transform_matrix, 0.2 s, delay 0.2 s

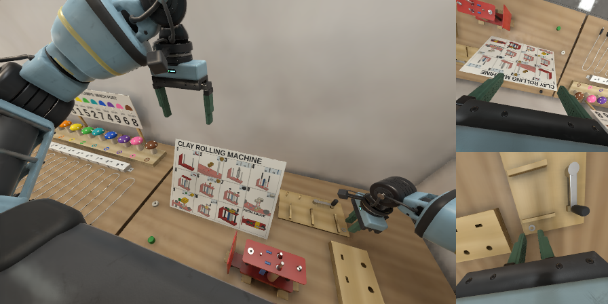R 507 -323 56, 0 0 -100, 100 2 0, 24. L 440 235 435, 0 0 -100, 0 100 0, 110. Base. Camera 135 26 617, 72 24 -65, 31 -95 0
right matrix: -0.022 1.000 0.001 0.507 1.000 0.022 0.004 -0.323 0.004 0.001 -1.000 0.056; gripper: 0.024
left matrix: -1.000 0.000 -0.001 0.440 0.000 1.000 -0.002 0.235 0.001 -0.002 -1.000 0.435; gripper: 0.110
base: 0.000 0.000 0.000

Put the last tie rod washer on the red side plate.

right matrix: -0.024 1.000 0.002 0.507 1.000 0.024 0.006 -0.322 0.005 0.002 -1.000 0.047
